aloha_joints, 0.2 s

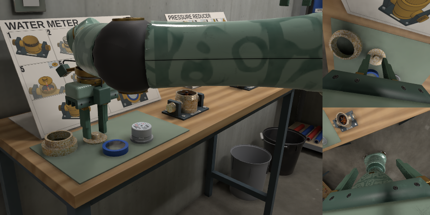R joints 147 30 -92 105 -92 123 -145, 398 -104 318, 0 0 -100, 0 -100 0, 110. L joints 99 48 -89 73 120 -104 64, 611 360 24, 1 0 -100, 11 -99 0, 34. Torso joints 215. Base. Camera 37 673 319, 69 -63 -35, -67 -74 2
[1.736, 0.839, -1.561, 1.269, 2.103, -1.813, 1.110, 0.31, 2.560, 0.529, -1.602, 1.828, -1.599, 2.150, -2.538, 1.00, 0.215, 0.000, 0.000, 0.000]

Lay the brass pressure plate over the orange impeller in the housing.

[1.719, 0.839, -1.559, 1.269, 2.086, -1.794, 1.101, 0.31, 2.560, 0.529, -1.602, 1.828, -1.599, 2.150, -2.538, 1.00, 0.215, 0.000, 0.000, 0.000]
